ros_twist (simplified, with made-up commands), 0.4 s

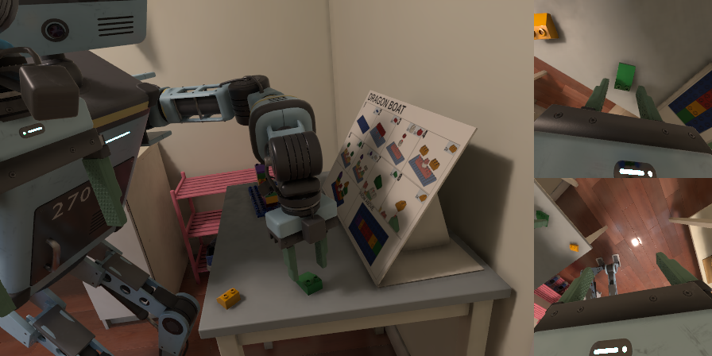R 443 -303 282, 0 0 -100, 0 -100 0, 110. L 578 -17 48, -1 1 -100, 71 71 0, 49. Base. Camera 709 -466 423, -35 86 -39, 94 31 -15

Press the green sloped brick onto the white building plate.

right_twist: {linear: {x: 0.000, y: 0.000, z: 0.000}, angular: {x: 0.00, y: 0.00, z: 0.00}}
right_gripper: {position: 0.110}
left_twist: {linear: {x: 0.001, y: 0.002, z: -0.013}, angular: {x: 0.00, y: 0.00, z: 0.00}}
left_gripper: {position: 0.049}
cmd_vel: {linear: {x: 0.000, y: 0.000}, angular: {z: 0.000}}
